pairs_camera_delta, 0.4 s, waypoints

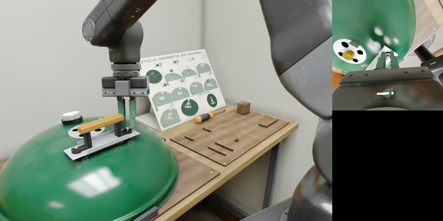R -99 33 626, 1 98 21, 100 1 -9, 13. Camera 410, -2 -93 -36

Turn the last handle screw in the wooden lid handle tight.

position x=+4 y=+1 z=-2 rotation rx=+0.5 ry=+23.9 rz=+9.1 grip=-13
